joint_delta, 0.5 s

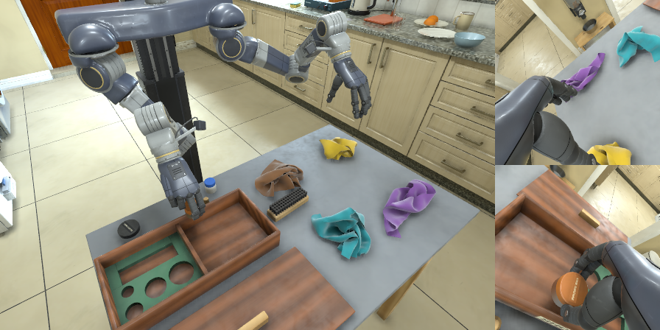R joints -49 39 50 112 -26 -97 -17, 491 -145 118, -1 0 -100, 100 0 -1, 41, tips 15 17 124, 24 74 126, 6 72 125, -10 43 56, -22 42 51. L joints 71 67 -48 102 61 -96 10, 474 389 229, 0 0 -100, -100 0 0, 96, tips 15 12 123, 21 -106 124, 4 -106 125, -13 -107 122, -28 -104 102. Torso joints 538. Base. Camera 975 -264 654, -65 39 -65, 53 85 -3

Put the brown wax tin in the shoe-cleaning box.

R686577508384547530365485t501518497i499491498m500493498r500499501l500500500 L500500500500501500500500 B500500500
